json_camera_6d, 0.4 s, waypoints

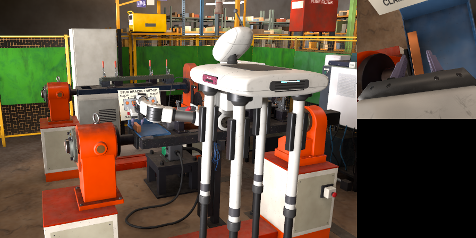R -272 28 2262, -20 70 69, 92 -10 37, 51. Base. Camera 1602, 0 -97 -24
{"arm": {"position": [-0.272, 0.028, 2.262], "rotation": [-0.330, -0.709, 0.623, 0.923, -0.103, 0.372], "gripper": 0.051}, "base": [0.000, 0.000, 0.000]}

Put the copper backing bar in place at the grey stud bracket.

{"arm": {"position": [-0.275, 0.038, 2.272], "rotation": [-0.331, -0.710, 0.622, 0.922, -0.103, 0.373], "gripper": 0.054}, "base": [0.000, 0.000, 0.000]}
